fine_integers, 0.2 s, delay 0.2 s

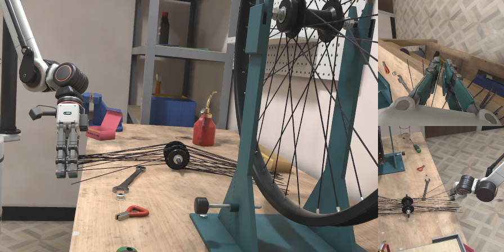R 564 -24 -3, 44 -38 -82, -54 62 -57, 13. Camera 1302 -673 275, -52 84 -15, 84 54 10
56425,-2420,-341,-9980,25635,-7693,1299

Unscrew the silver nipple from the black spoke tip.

56647,-2635,-438,-12915,28239,-7,1300
